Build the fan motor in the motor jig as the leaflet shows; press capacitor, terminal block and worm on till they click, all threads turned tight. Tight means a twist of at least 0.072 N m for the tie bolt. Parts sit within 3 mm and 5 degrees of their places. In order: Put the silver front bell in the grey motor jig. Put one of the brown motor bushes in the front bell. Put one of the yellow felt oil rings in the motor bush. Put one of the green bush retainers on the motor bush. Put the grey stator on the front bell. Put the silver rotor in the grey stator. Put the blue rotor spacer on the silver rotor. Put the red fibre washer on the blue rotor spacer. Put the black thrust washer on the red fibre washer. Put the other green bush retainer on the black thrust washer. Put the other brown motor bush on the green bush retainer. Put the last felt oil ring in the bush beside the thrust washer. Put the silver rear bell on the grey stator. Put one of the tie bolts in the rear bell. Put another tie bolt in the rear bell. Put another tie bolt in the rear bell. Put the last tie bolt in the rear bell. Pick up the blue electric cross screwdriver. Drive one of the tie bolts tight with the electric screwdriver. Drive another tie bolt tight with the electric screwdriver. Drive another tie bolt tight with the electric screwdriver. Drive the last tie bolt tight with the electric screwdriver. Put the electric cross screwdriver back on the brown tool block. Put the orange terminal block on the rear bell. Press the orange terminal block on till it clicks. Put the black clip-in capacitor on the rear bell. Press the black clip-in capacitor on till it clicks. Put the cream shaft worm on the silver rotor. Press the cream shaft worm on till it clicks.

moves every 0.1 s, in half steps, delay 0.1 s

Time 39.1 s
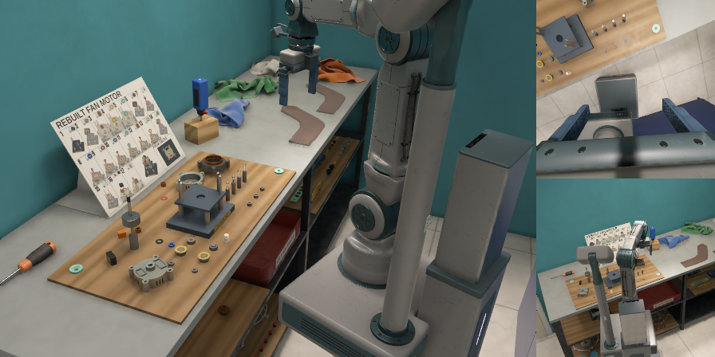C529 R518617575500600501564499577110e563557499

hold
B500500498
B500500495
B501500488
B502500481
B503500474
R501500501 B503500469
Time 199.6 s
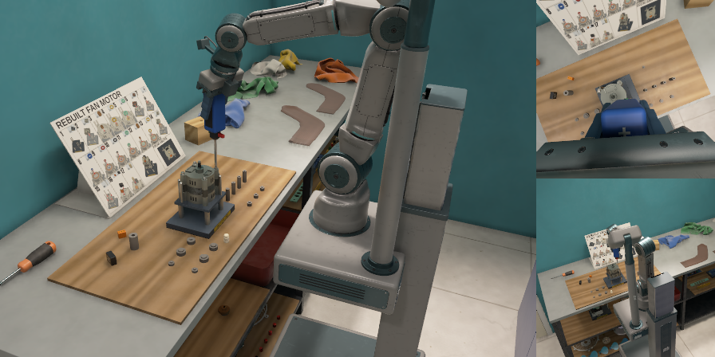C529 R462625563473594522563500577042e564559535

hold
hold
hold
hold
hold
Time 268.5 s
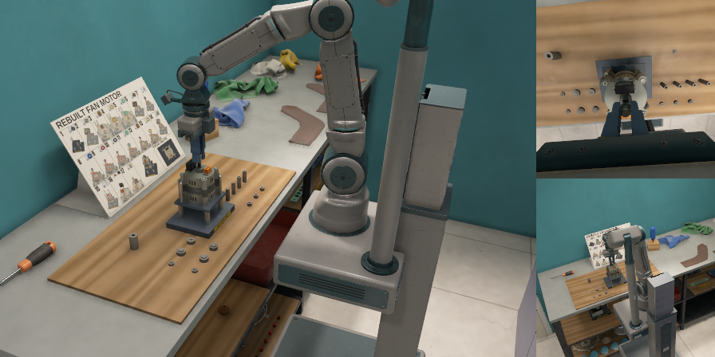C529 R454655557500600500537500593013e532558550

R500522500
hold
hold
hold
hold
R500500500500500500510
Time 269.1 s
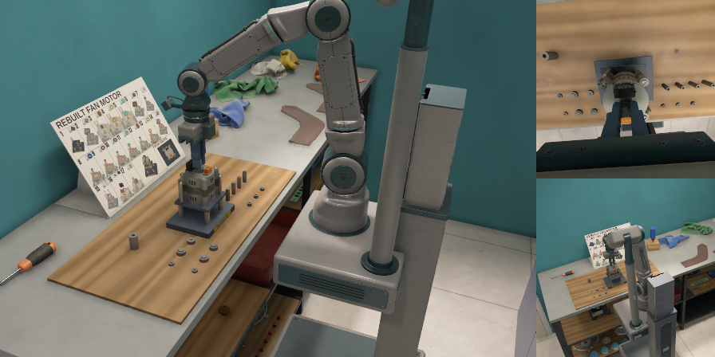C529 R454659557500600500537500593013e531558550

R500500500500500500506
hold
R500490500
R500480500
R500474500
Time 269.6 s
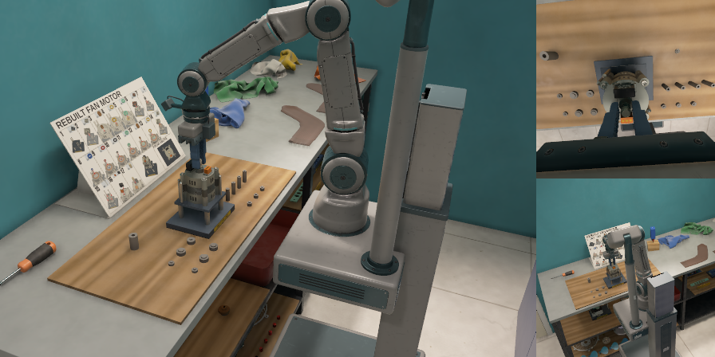C529 R454658557500600500537500593019e531558550

R501476502
R500484500
R500492500
hold
hold
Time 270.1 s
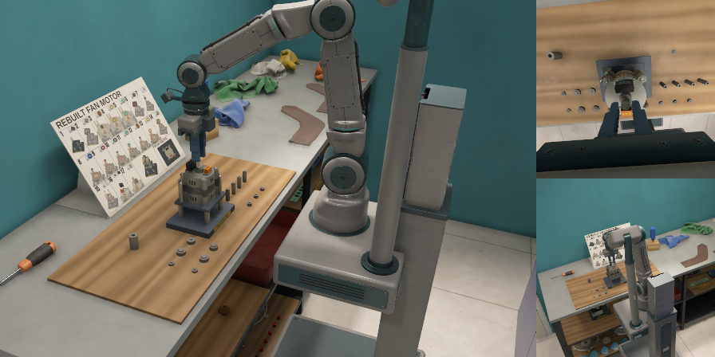C529 R454653557500600500537500593019e533558549

R500500500500500500481
hold
hold
hold
R500504500
R501508502
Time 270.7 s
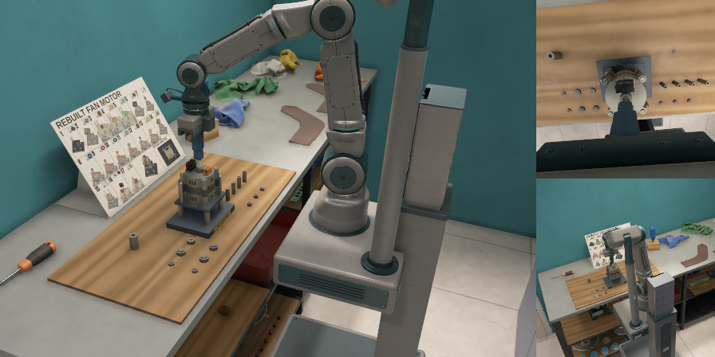C529 R454653557500600500537500593000e533558549

R501518502
R500528500
R500536500
hold
R503524501
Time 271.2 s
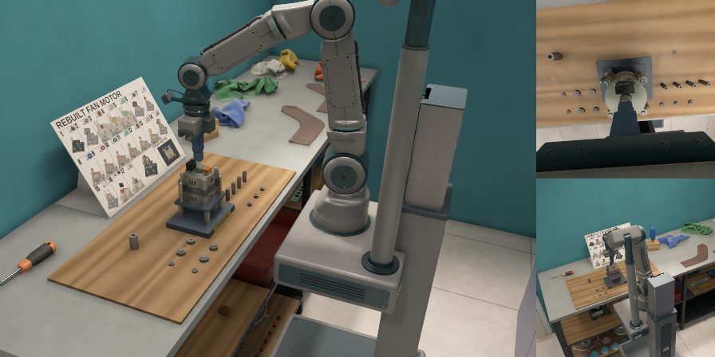C529 R454654557499600500537500593000e532558550

R503506501
R502496499
R500496500
R500496500500500500519
hold
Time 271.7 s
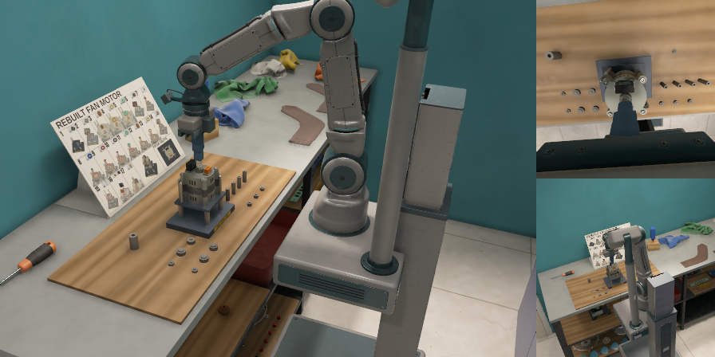C529 R454654557500600500537500593000e533558549

hold
hold
R500506500
R500518500
R500522500
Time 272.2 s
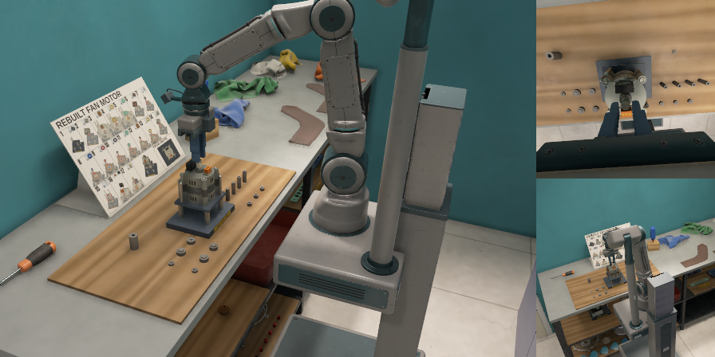C529 R454654557500600500537500593019e533558549

R500518500
hold
R500504500
hold
hold
hold
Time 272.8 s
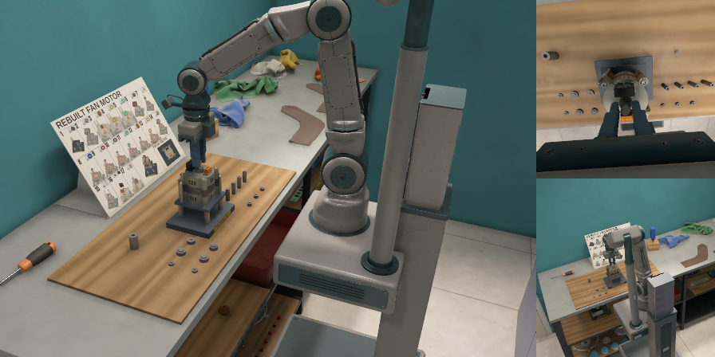C529 R454658557500600500537500593019e531558550

R500500500500500500497
R500500500500500500496
hold
R500500500500500500497
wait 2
R501498502500500500496
R501494502500500500509
R500488500
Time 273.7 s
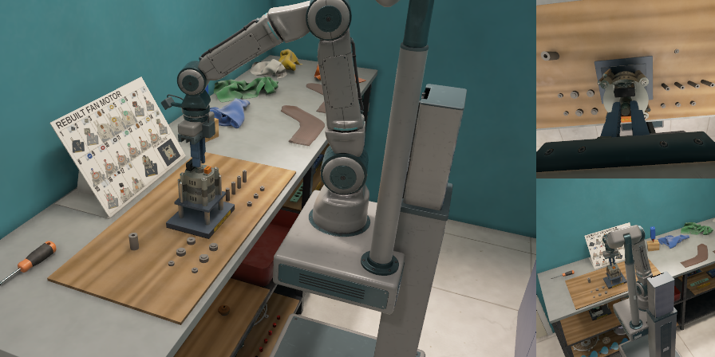C529 R454658557500600500537500593014e531558550

R500486500
R500488500
hold
R500496500
hold
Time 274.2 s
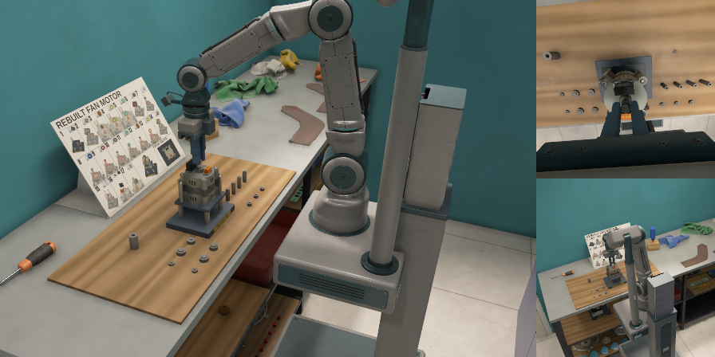C529 R454656557500600500537500593014e532558550

hold
R500498500500500500510
hold
hold
hold
R500492500
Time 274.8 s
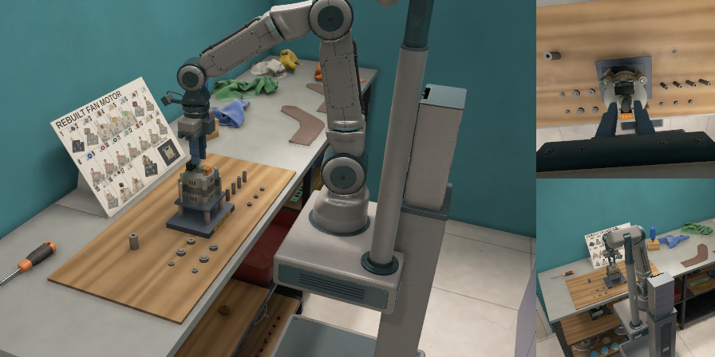C529 R454655557500600500537500593024e532558550

R500478500
R500454500
R502432499
R505420497
R515424495
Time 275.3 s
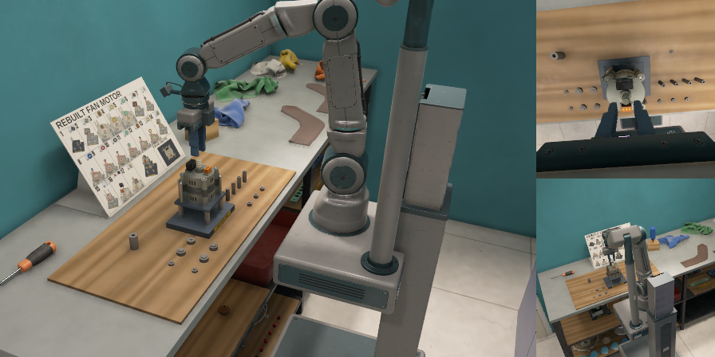C529 R454647557500600500537500593024e536558549

R531436487500498500526
R552450479
R562464476500500500528
R555474479
R536484487
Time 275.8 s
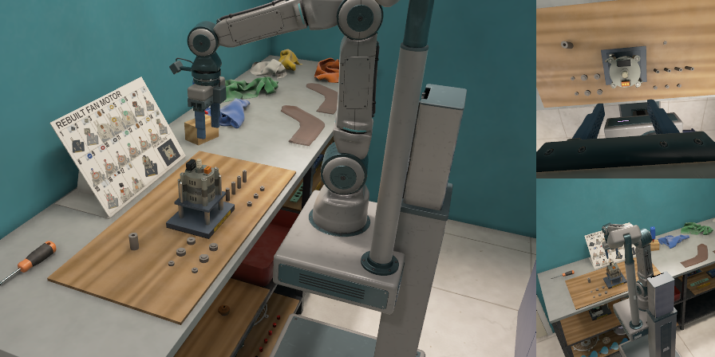C529 R463632553499600500536500593070e549557546

R517492494
hold
hold
hold
hold
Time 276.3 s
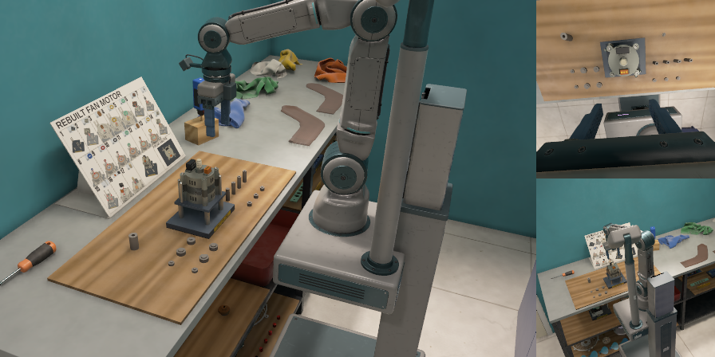C529 R468630552500600500537500593070e554557545

hold
hold
hold
hold
hold
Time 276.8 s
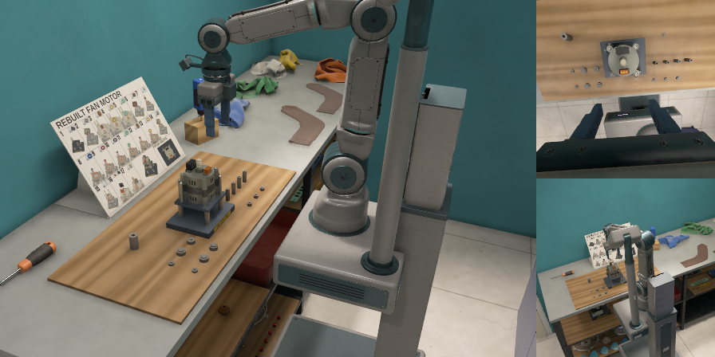C529 R468630552500600500537500593070e554557545

done
